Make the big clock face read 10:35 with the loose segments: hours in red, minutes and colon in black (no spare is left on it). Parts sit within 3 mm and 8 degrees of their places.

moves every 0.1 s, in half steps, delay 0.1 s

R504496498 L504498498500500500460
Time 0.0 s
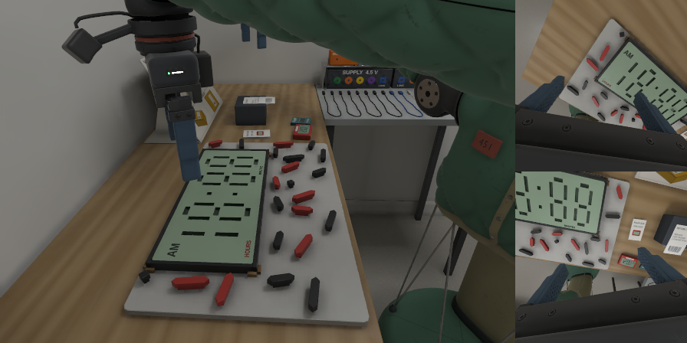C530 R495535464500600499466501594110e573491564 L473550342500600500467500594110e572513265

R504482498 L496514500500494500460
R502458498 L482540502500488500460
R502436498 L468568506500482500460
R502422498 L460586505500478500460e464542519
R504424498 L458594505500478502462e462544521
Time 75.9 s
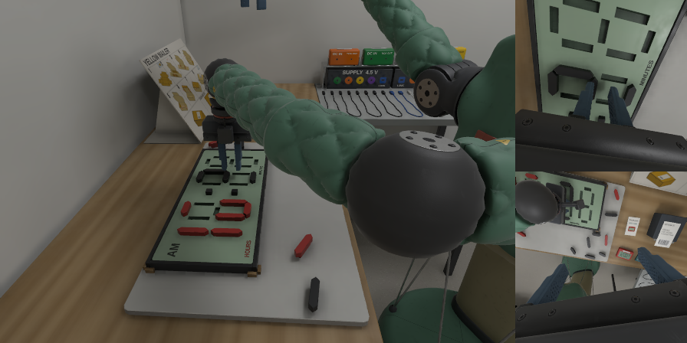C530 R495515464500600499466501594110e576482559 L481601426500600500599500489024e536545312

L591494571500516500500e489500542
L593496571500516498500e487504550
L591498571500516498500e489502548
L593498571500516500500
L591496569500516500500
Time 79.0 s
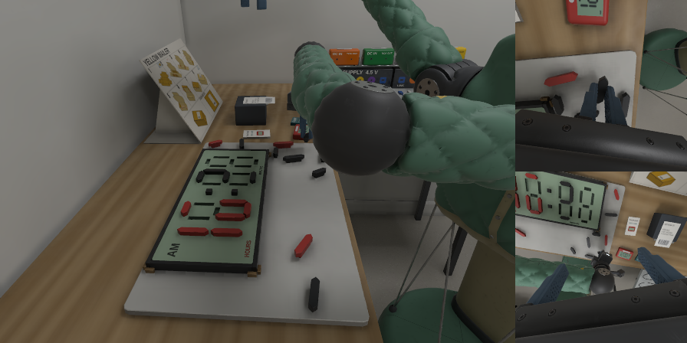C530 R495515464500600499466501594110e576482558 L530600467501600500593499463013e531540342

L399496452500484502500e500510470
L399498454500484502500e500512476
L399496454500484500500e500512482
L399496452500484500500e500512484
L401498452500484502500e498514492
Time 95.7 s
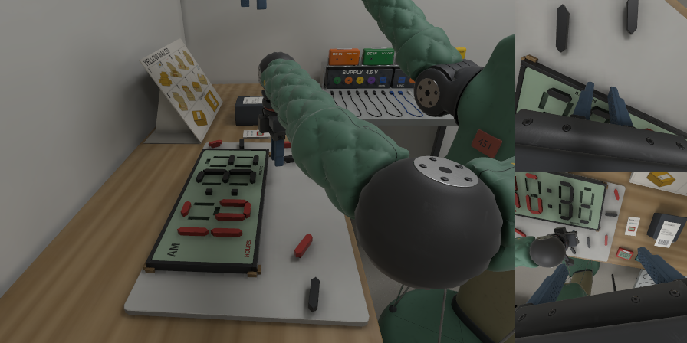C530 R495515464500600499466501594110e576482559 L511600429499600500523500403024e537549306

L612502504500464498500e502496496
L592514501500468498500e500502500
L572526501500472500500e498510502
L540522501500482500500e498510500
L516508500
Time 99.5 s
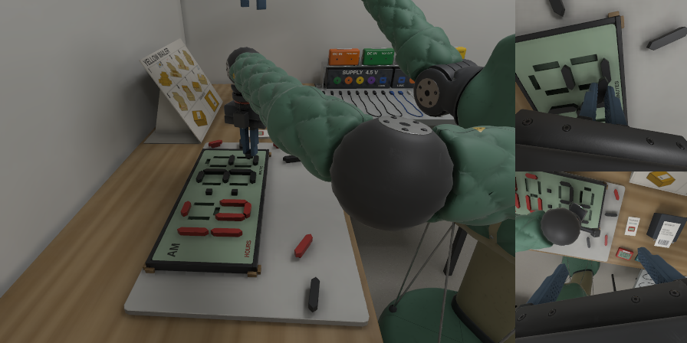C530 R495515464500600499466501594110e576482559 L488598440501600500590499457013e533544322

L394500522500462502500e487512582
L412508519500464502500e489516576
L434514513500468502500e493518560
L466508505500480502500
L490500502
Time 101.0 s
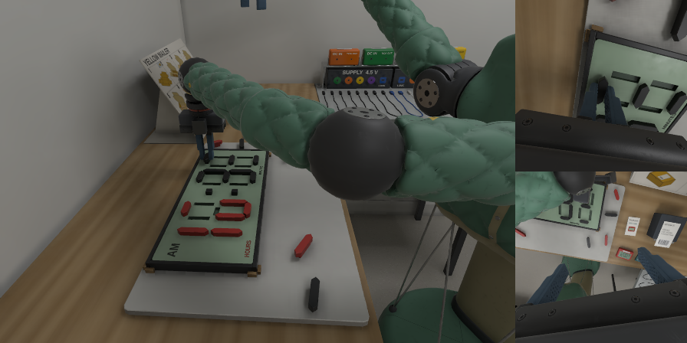C530 R495515464500600499466501594110e576482559 L461605446501600500600499493013e530548340

L502506498
hold
hold
L502496498
hold
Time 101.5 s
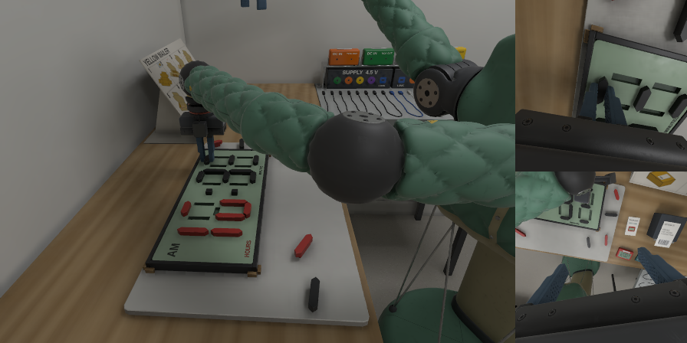C530 R495515464500600499466501594110e576482559 L461606446500600500600500493013e530550340

hold
hold
L502496500500500500511
hold
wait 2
L504496498
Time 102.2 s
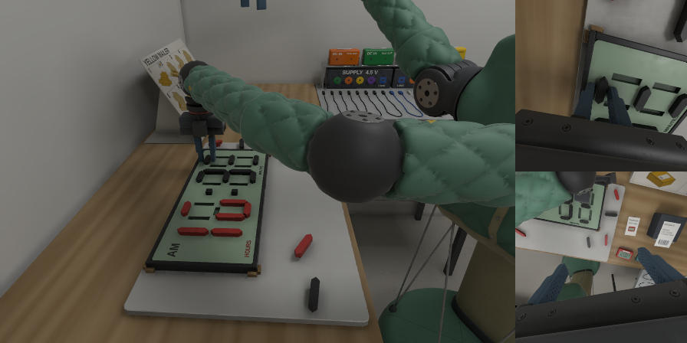C530 R495515464500600499466501594110e576482558 L461606446501600500600499493024e530550340

hold
L502492498
L502480498502500502500
L510468508
L528466528500496500500
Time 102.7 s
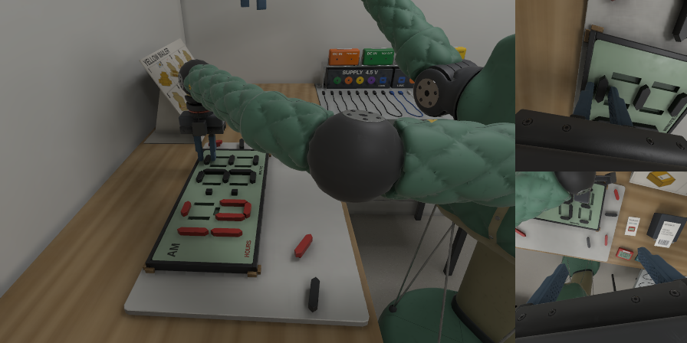C530 R495515464500600499466501594110e576482559 L461605446501600500600499492024e530549340

L545474553500494500500
L557486571500492500500e499492554
L565494579500492500500
L565496579500492500500
L563504577500492500500
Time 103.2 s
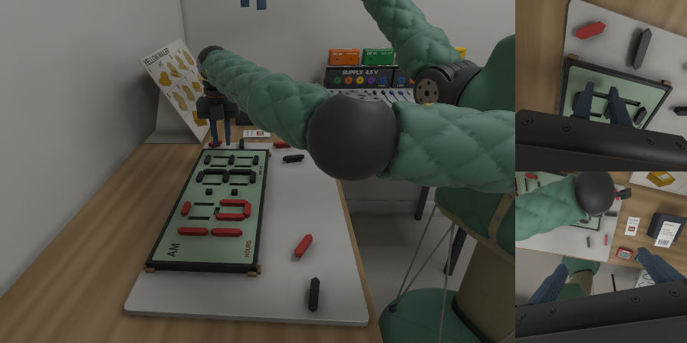C530 R495515464500600499466501594110e576482559 L472600460500600500600500498024e531545348

L551518561500492500500
L537524541500494500500
L518516518e500514526
Le500506518
L502496498
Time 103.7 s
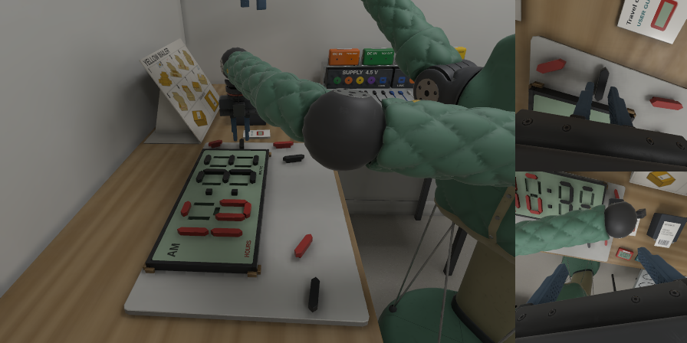C530 R495515464501600499466501594110e576482558 L483604474500600500600500504024e531547357

hold
hold
L502510498
L502520498
L502518498
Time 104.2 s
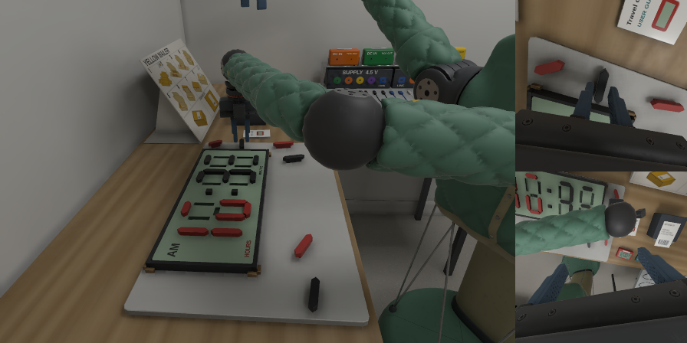C530 R495515464500600499466501594110e576482558 L483606474500600500600500503024e530547357

L504506498500500500476
L504502500
hold
hold
hold
hold
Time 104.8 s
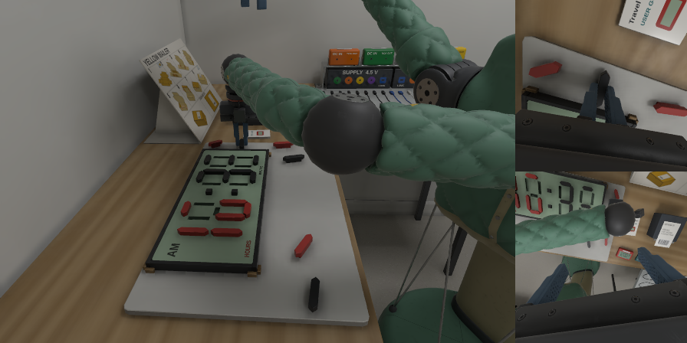C530 R495515464500600499466501594110e576482558 L483608474501600500600499503013e530549357

L502480498
L502460498502496502500
L498448490502486502500e502478504
L496454480500474500500e502480500
L492470472500468500500e502488490
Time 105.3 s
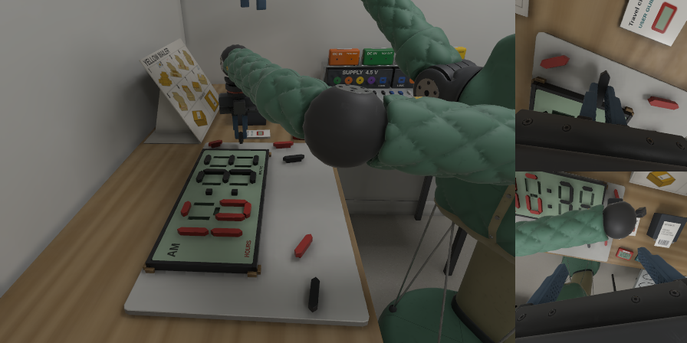C530 R495515464500600499466501594110e576482558 L483601473500600500599500510013e531546356

L490488468500464500500
L489494466500464500500
L489494466500462500500
L490496468500464500500
L491496466500464500500
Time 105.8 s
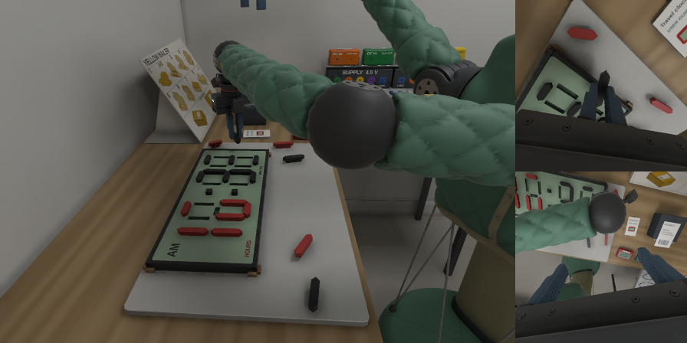C530 R495515464501600499466501594110e576482558 L480598465500600500591500542013e531543349

L491496466500464500500e500498486
L491498466500462500500
L490496468500462500500
L488496468500464500500
L489496466500464500500
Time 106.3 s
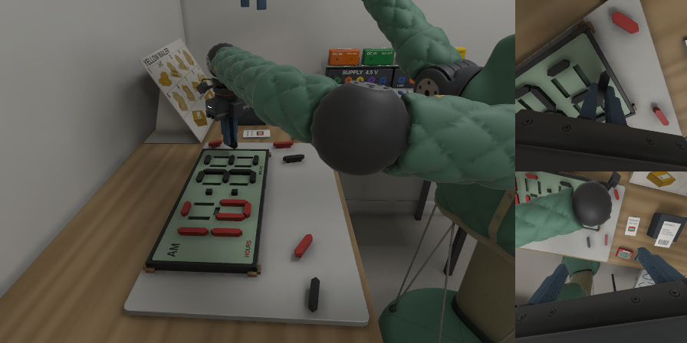C530 R495515464500600499466501594110e576482558 L476598457500600500571500570013e531541343

L491498466500462500500
L490496468500464500500e500502490
L488496468500464500500e502498488
L489496466500464500500e500500490
L491498466500462500500e500504488
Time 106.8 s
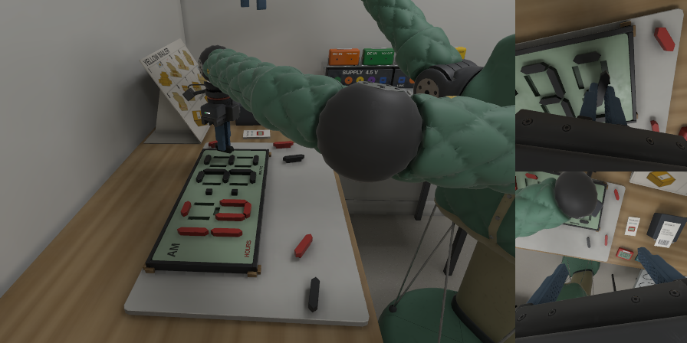C530 R495515464500600499466501594110e576482559 L473598448500600500544500590013e532539336

L491498466500462500500e500506488
L490500468500464500500e500506490
L492506472500468500500
L494510480500470500500
L498508488500482500500
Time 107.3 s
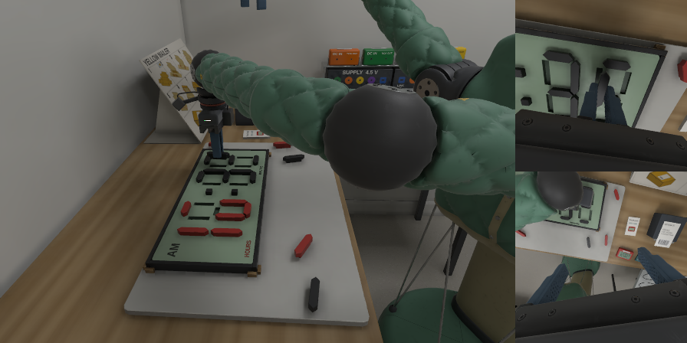C530 R495515464500600499466501594110e576482559 L470600440500600500513500599013e533538330

hold
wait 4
L502496500
hold
L504496500
hold
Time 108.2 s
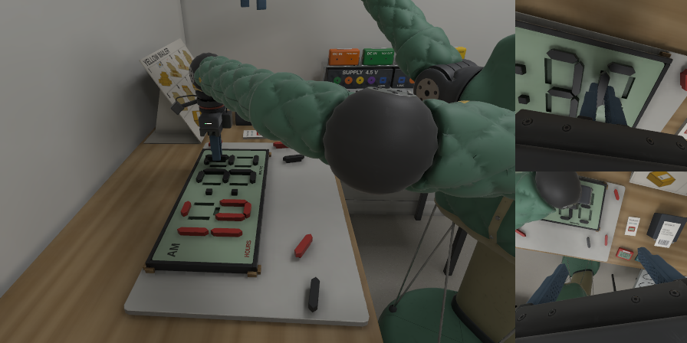C530 R495515464500600499466501594110e576482559 L469601439500600500508500600013e533539330

hold
L502506498
L502516498
L502518498
L502512500
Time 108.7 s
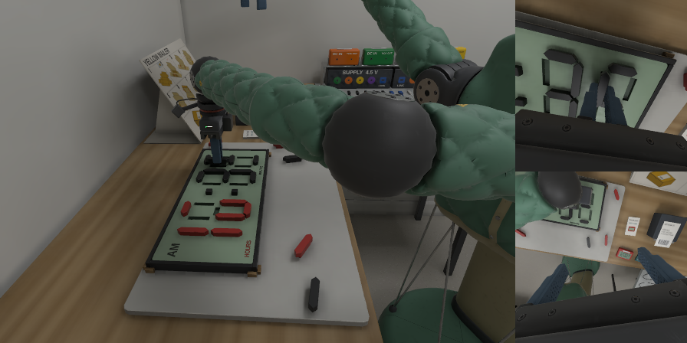C530 R495515464500600499466501594110e576482559 L469603439500600500508500600013e533540329

L502510500
L502508498
L504504498
hold
L502498500
